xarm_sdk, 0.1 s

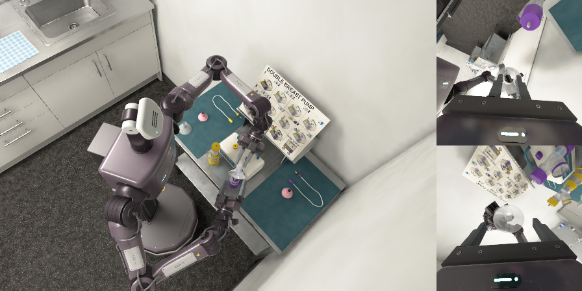R 416 71 329, 0 100 -1, -71 0 -71, 102. L 417 169 339, -15 -82 -56, 97 0 -26, 27. Base. Camera 396 -375 1553, -8 44 -90, 95 31 7
right.set_servo_cartesian([416.0, 71.5, 328.9, -90.4, 44.9, -0.4])
right.set_gripper_position(786)
left.set_servo_cartesian([417.1, 169.0, 339.4, -154.8, 52.0, 110.3])
left.set_gripper_position(209)
base.move(0.0, 0.0, 0.0)

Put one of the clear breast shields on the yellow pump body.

right.set_servo_cartesian([416.4, 71.7, 335.7, -90.4, 44.9, -0.4])
left.set_servo_cartesian([417.6, 169.2, 346.0, -154.8, 52.0, 110.3])
left.set_gripper_position(196)
